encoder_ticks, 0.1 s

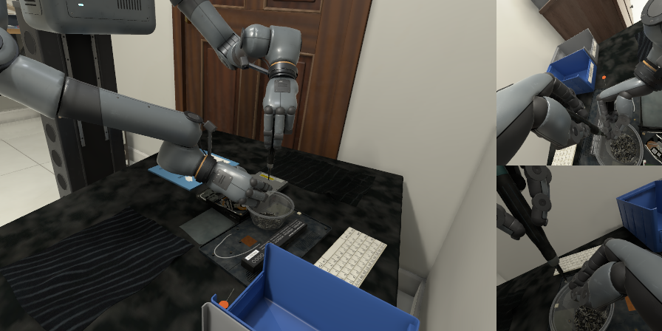R joints 40 30 -75 82 151 32 -17, 576 65 603, 30 81 -50, 94 -35 1, 0, tips 14 39 123, 24 49 124, 6 44 73, -13 40 65. L joints 27 34 -35 104 49 -66 -11, 573 74 723, 4 1 -100, -55 83 -1, 8, tips 16 -34 123, 25 -58 124, 6 -59 124, -14 -43 56. Torso joints 526. Base. Camera 883 -468 960, -50 74 -44, 81 59 7
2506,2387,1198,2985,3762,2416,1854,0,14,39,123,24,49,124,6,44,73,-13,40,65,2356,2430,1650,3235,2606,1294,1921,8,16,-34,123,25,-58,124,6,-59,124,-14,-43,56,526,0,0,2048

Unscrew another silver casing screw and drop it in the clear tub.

2506,2387,1198,2985,3762,2416,1854,0,15,34,123,25,59,125,6,44,73,-13,40,66,2351,2429,1652,3241,2604,1300,1921,0,21,-69,106,23,-39,115,6,-40,113,-13,-42,57,526,0,0,2048
